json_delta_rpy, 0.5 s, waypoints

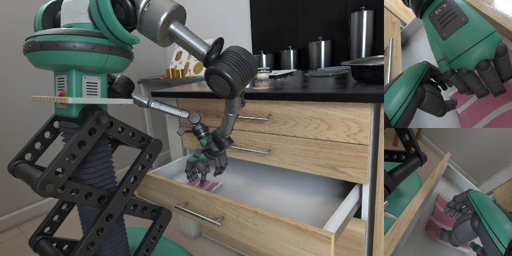R 298 -129 511, 1 14 -99, 2 99 14, 34, tips 15 23 124, 21 71 125, 4 71 125, -12 71 122, -28 74 109. L 394 -126 513, -1 12 -99, -1 99 12, 24, tips 15 -27 124, 21 -66 125, 4 -67 125, -13 -67 121, -28 -69 109. Base. Camera -387 -826 955, 68 69 -24, 69 -72 -11

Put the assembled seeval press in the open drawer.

{"right": {"position": {"x": 30.8, "y": -11.1, "z": 97.2}, "rotation": {"roll": -3.1, "pitch": 1.1, "yaw": -17.5}, "grip": 0.88, "thumb": {"thumb_x": -0.1, "thumb_y": -28.3, "thumb_z": 0.1}, "index": {"index_x": 0.0, "index_y": 28.8, "index_z": 0.2}, "middle": {"middle_x": 0.0, "middle_y": 28.0, "middle_z": 0.1}, "ring": {"ring_x": 0.0, "ring_y": 26.5, "ring_z": 0.1}, "little": {"little_x": -0.1, "little_y": 24.9, "little_z": -3.7}}, "left": {"position": {"x": -7.8, "y": 95.9, "z": 63.3}, "rotation": {"roll": -4.0, "pitch": 0.0, "yaw": 0.0}, "thumb": {"thumb_x": -0.1, "thumb_y": 0.8, "thumb_z": -0.1}, "index": {"index_x": -0.1, "index_y": -0.4, "index_z": 0.1}, "middle": {"middle_x": 0.0, "middle_y": 0.4, "middle_z": -0.1}, "ring": {"ring_x": 0.0, "ring_y": 0.3, "ring_z": 0.4}, "little": {"little_x": 0.0, "little_y": -0.1, "little_z": 0.0}}, "base": {"forward": 0.1, "left": 0.0, "turn_left": 0.0}}
